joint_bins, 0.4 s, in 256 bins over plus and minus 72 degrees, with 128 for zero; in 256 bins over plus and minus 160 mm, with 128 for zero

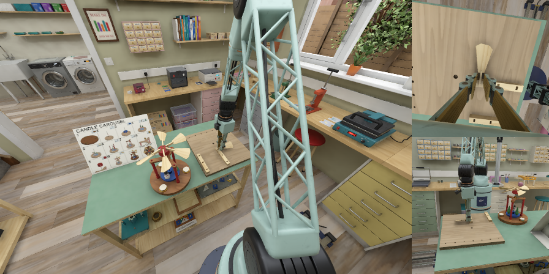R joints 21 40 118 6 23 64, 655 -225 61, 0 4 -100, -100 0 0, 21. Torso joints 180. Base. Camera 57 174 758, 69 -32 -65, -42 -91 0

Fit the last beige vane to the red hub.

128 128 128 128 128 128 0 128 128 128 128
